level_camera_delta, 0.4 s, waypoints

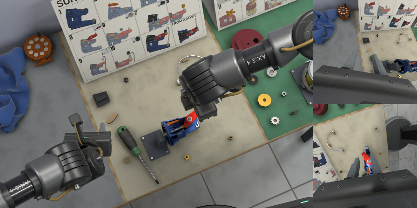R 104 1181 378, 8 100 4, 37 1 -93, 30. L -178 1175 319, -5 77 64, 100 3 4, 45. Base. Camera 1372, -1 95 31, 100 1 0

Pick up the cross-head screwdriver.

R547487538508450487500 L503513504495450501500 B500500500
